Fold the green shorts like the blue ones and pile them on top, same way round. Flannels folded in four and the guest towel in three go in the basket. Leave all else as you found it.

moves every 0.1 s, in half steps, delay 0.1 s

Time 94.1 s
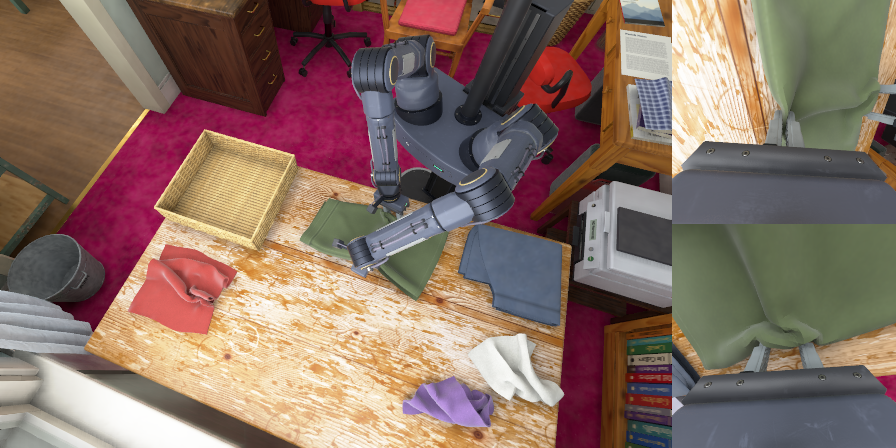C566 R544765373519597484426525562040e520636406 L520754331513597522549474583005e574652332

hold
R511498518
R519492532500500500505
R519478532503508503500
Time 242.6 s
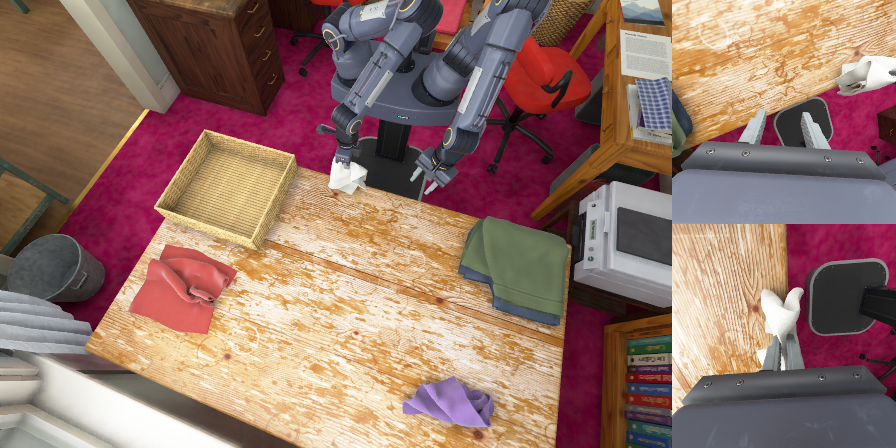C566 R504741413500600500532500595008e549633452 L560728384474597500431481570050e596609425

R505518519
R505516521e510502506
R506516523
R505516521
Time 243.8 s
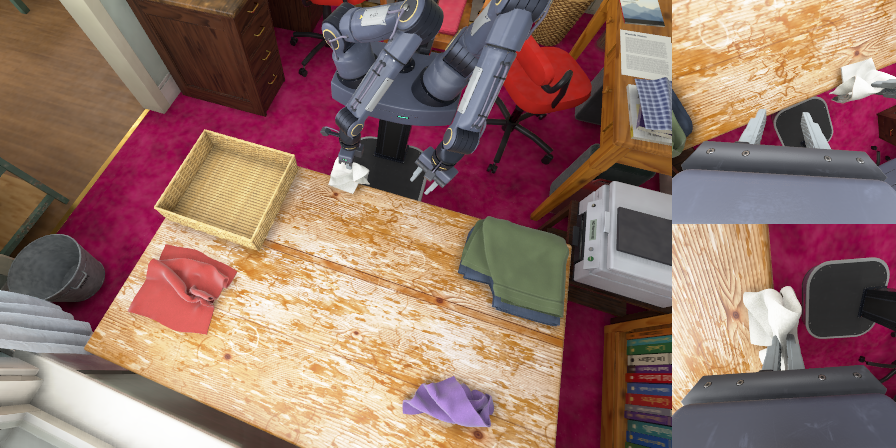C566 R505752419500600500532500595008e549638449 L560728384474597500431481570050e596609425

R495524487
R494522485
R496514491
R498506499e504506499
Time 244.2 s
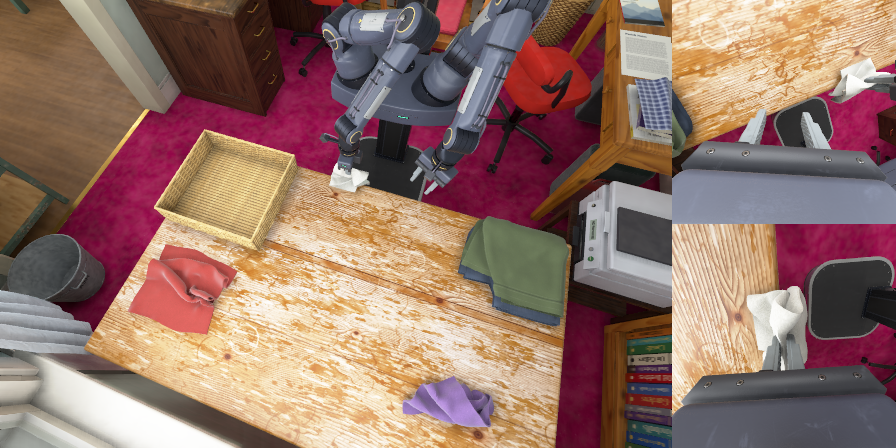C566 R504756416500600500532500595008e548641446 L560728384474597500431481570050e596609425

R499502502498500500500
hold
hold
hold
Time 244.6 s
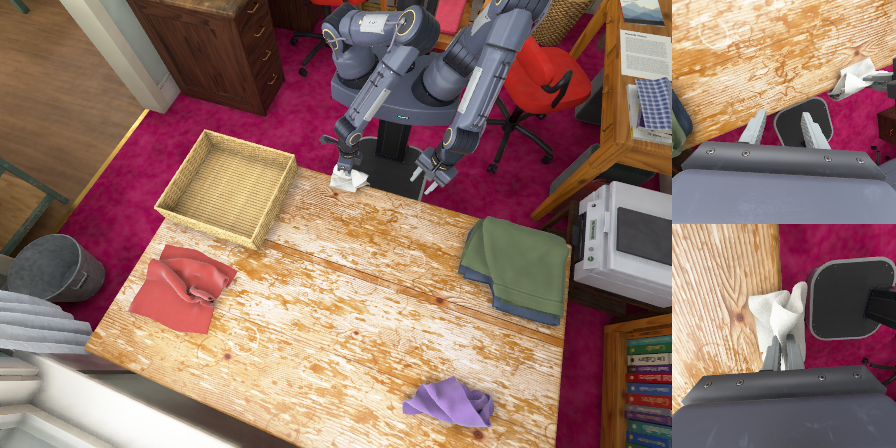C566 R504757416500600500531500595008e549641446 L560728384474597500431481570050e596609425

hold
hold
hold
hold
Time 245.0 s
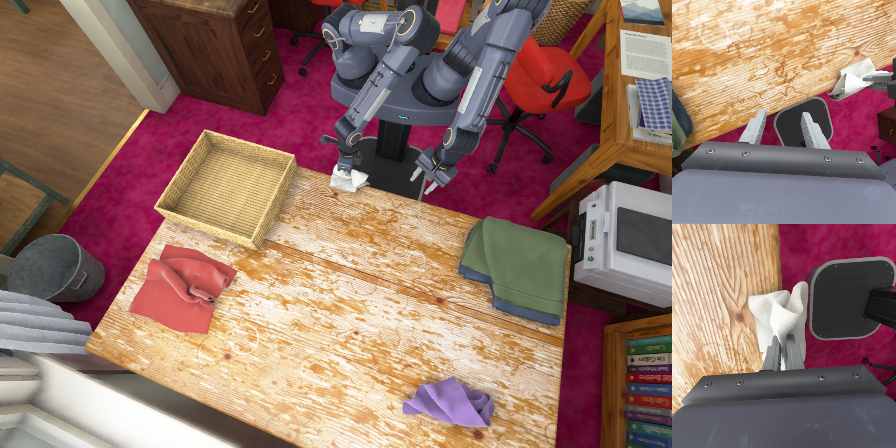C566 R504757416500600500531500595008e549641446 L560728384474597500431481570050e596609425

hold
hold
hold
hold
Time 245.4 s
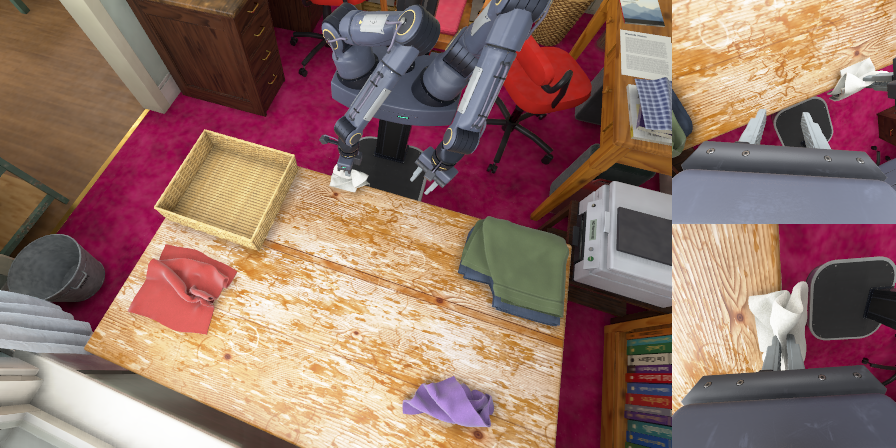C566 R504757416500600500531500595008e549641446 L560728384474597500431481570050e596609425

hold
hold
hold
hold
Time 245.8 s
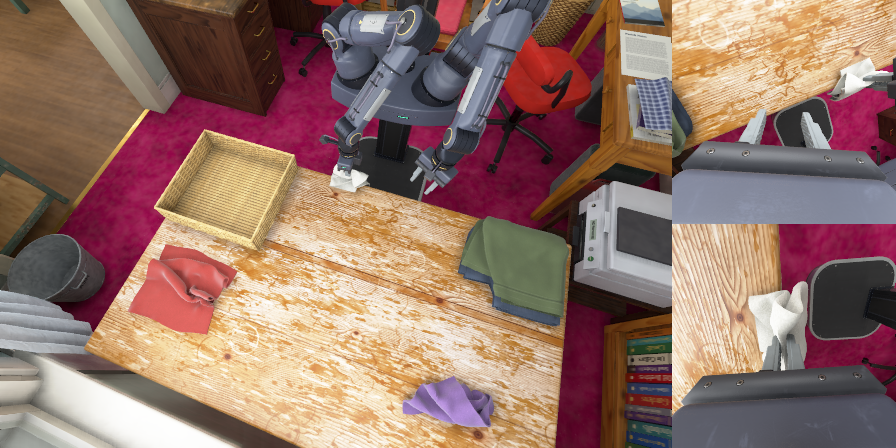C566 R504757416500600500531500595008e549641446 L560728384474597500431481570050e596609425

hold
hold
hold
hold
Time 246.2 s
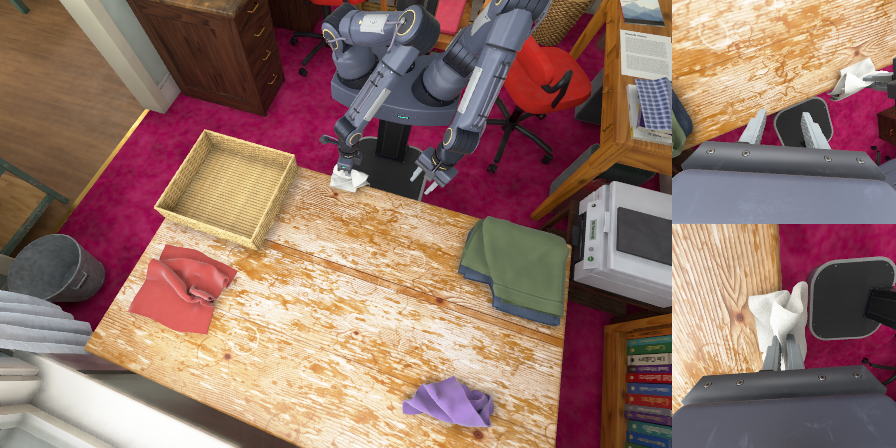C566 R504757416500600500531500595008e549641446 L560728384474597500431481570050e596609425

hold
hold
hold
R502508510
R504516517500502500500
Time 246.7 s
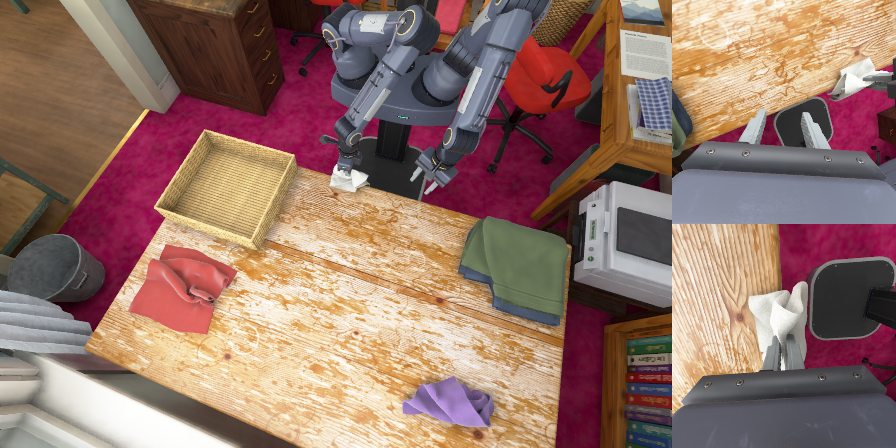C566 R504757416500600500531500595008e549641446 L560728384474597500431481570050e596609425

R505520519
R504522516
R502520510
R500520506
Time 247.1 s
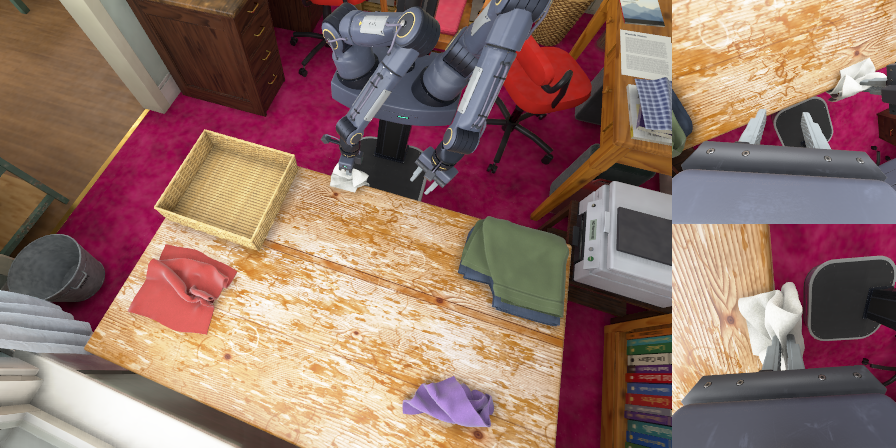C566 R505760419500600500532500595008e549642445 L560728384474597500431481570050e596609425

R498522500
R497522497
R496518493
R494514491
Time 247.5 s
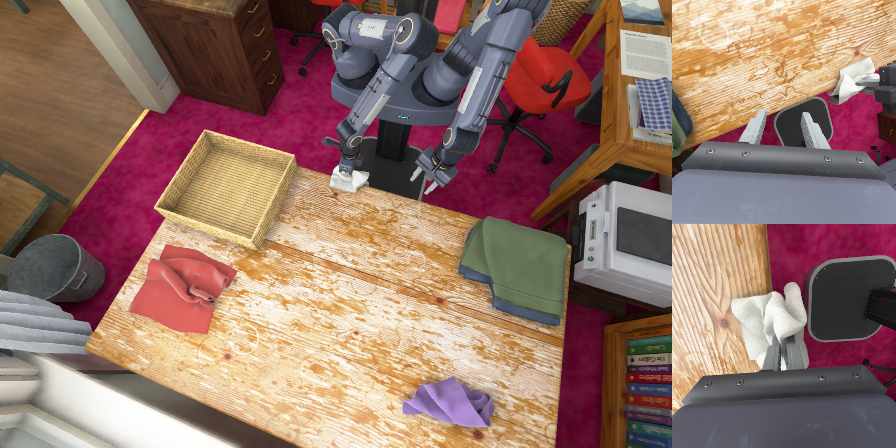C566 R505764419500600500532500595008e548645443 L560728384474597500431481570050e596609425

R491512488
R489510482
R485510475e498514490
R484510469e498516490
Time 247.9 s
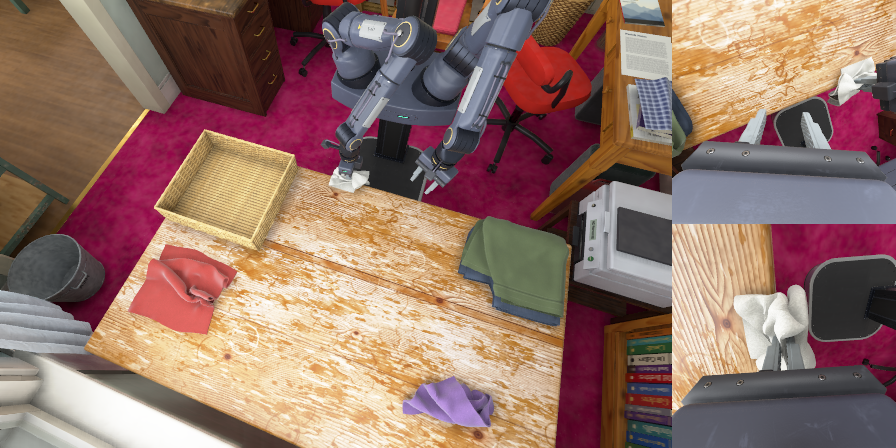C566 R505764417500600501532499595008e547646442 L561728384474596500431481570050e596609425

R486512469e495516489
R489512472e493514489
R486512470e493514489
R488514476
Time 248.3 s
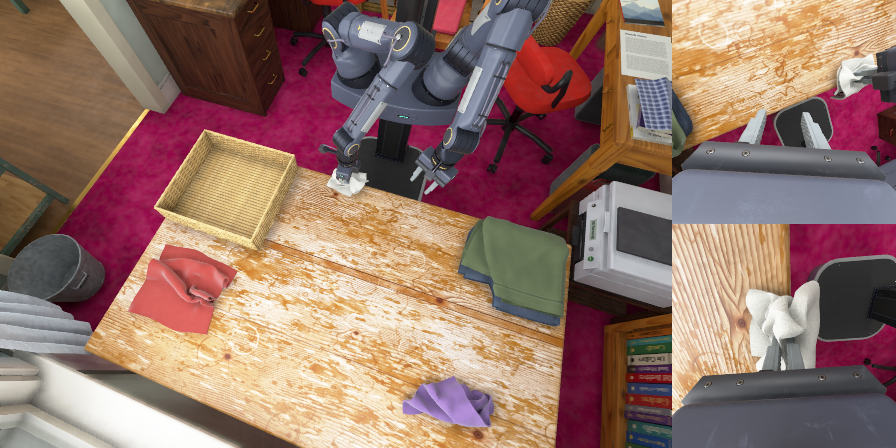C566 R503764412500600501532499595008e546648440 L560728384474597500431481570050e596609425

R490514478
R490514476
R490514476
R490514476
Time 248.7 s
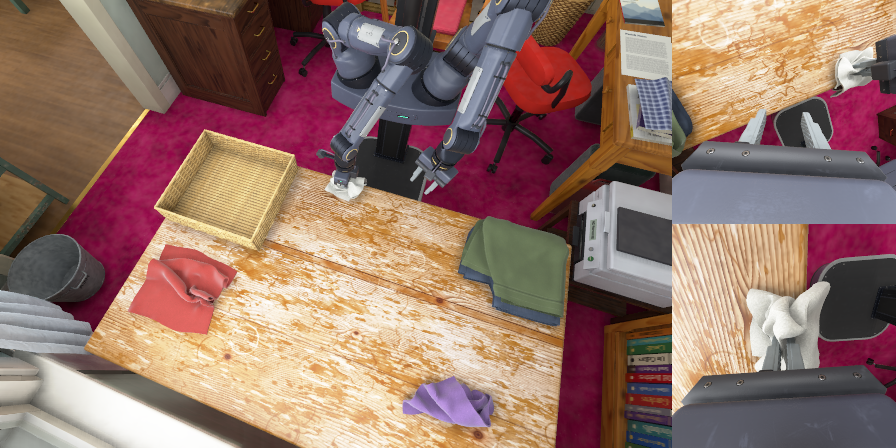C566 R501764407500600501532499595008e545650438 L560728384474597500431481570050e596609425

R488514476
R488514478
R492514485
hold
